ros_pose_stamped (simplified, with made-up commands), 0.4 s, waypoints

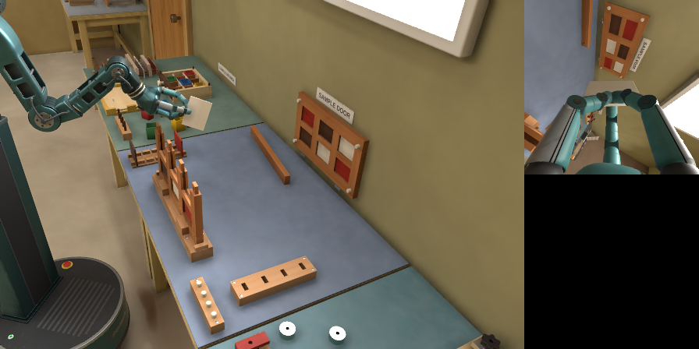R 550 198 305, 91 25 -33, 36 -9 93, 1, tips 0 -5 151, 6 3 150, -12 7 152. Base. Camera 1018 -997 939, -14 81 -57, 98 20 4
pose: {position: {x: 0.5503, y: 0.1980, z: 0.3049}, orientation: {x: 0.551, y: 0.600, z: 0.491, w: 0.308}}
gripper: {position: 0.0006}
thumb: {thumb_x: 0.0000, thumb_y: -0.0054, thumb_z: 0.1508}
index: {index_x: 0.0059, index_y: 0.0034, index_z: 0.1496}
middle: {middle_x: -0.0117, middle_y: 0.0067, middle_z: 0.1517}
base: {forward: 0.0000, left: 0.0000, turn_left: 0.000}

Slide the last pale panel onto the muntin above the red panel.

pose: {position: {x: 0.5901, y: 0.1131, z: 0.3223}, orientation: {x: 0.339, y: 0.759, z: 0.393, w: 0.393}}
gripper: {position: 0.0268}
thumb: {thumb_x: 0.0000, thumb_y: 0.0170, thumb_z: 0.1346}
index: {index_x: -0.0211, index_y: -0.0119, index_z: 0.1255}
middle: {middle_x: 0.0207, middle_y: -0.0113, middle_z: 0.1256}
base: {forward: -0.0001, left: 0.0000, turn_left: 0.000}
